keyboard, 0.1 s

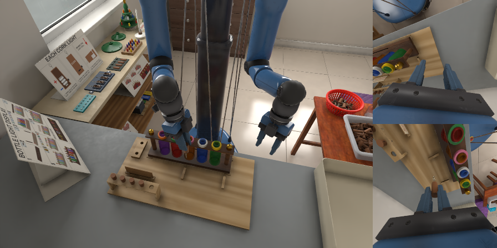R -21 617 470, 22 97 -13, 50 1 86, 18. L 269 657 486, -14 98 -15, 72 0 -69, 46. Base. Camera 855, -2 74 67, 100 3 0

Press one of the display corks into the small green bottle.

R> d21 r2 w12 x18
